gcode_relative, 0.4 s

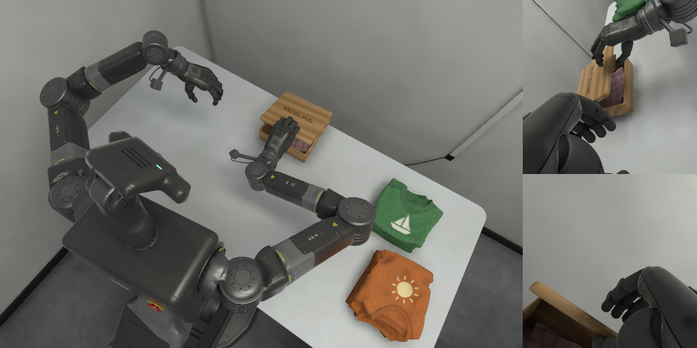R 572 -101 140, 74 -2 -68, 68 -2 74, 28, tips 15 26 125, 21 68 125, 4 69 125, -12 68 122, -27 70 110. L 512 158 222, 0 -1 -100, -34 94 -1, 50, tips 15 -15 124, 21 -79 125, 4 -79 125, -13 -79 122, -27 -82 109. Base. Camera 23 -295 1072, 36 19 -91, 44 -90 -1

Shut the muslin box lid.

T1 G91 G1 X-4.8 Y0.7 Z-18.6 A-0.4 B-2.6 C0.0 S28.8
T1 M100 (thumb) -0.1 -1.2 0.0
T1 M100 (ring) 0.0 0.9 0.0
T2 G91 G1 X0.0 Y0.0 Z0.0 A0.0 B0.0 C0.0 S50.0
